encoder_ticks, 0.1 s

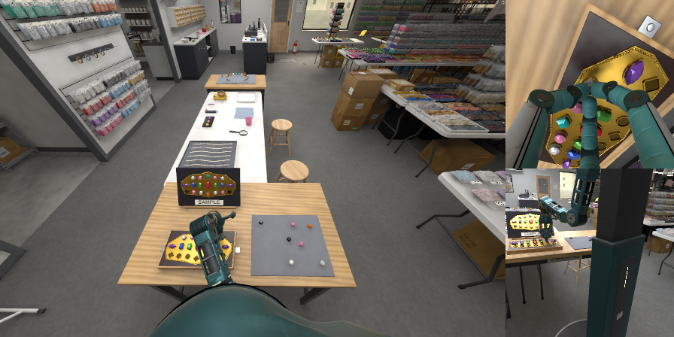R joints -8 7 102 -21 -75 -148, 476 19 59, 0 0 -100, -91 41 0, 5, tips 0 -10 152, 9 5 153, -11 6 152. Torso joints 791. Base. Head -19 45. Camera 107 -27 833, 67 -24 -71, -33 -94 0
1954,2127,3214,1811,1195,360,5,0,-10,152,9,5,153,-11,6,152,791,0,0,2048,1827,2560

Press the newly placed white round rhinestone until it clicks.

1954,2126,3194,1809,1213,367,0,0,-5,152,4,2,153,-7,4,152,791,0,0,2048,1827,2560
